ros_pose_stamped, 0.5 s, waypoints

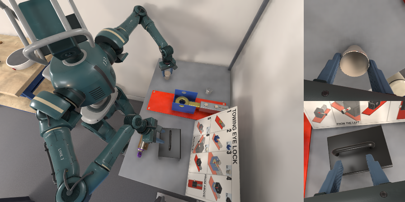R 451 -77 165, 54 18 -82, 32 -95 1, 45. L 288 422 56, 1 0 -100, -71 -71 -1, 52. Base. Camera 547 -286 893, -27 45 -85, 91 41 -7
right_pose: {position: {x: 0.4507, y: -0.0769, z: 0.1654}, orientation: {x: -0.941, y: -0.158, z: -0.296, w: 0.046}}
right_gripper: {position: 0.0453}
left_pose: {position: {x: 0.2882, y: 0.4223, z: 0.0561}, orientation: {x: -0.924, y: 0.383, z: -0.004, w: 0.003}}
left_gripper: {position: 0.0516}
base: {forward: 0.0000, left: 0.0000, turn_left: 0.000}

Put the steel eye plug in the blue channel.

right_pose: {position: {x: 0.4506, y: -0.0768, z: 0.1653}, orientation: {x: -0.941, y: -0.158, z: -0.296, w: 0.046}}
left_pose: {position: {x: 0.2883, y: 0.4223, z: 0.1152}, orientation: {x: -0.924, y: 0.383, z: -0.004, w: 0.003}}
left_gripper: {position: 0.0416}
base: {forward: -0.0001, left: 0.0000, turn_left: 0.000}
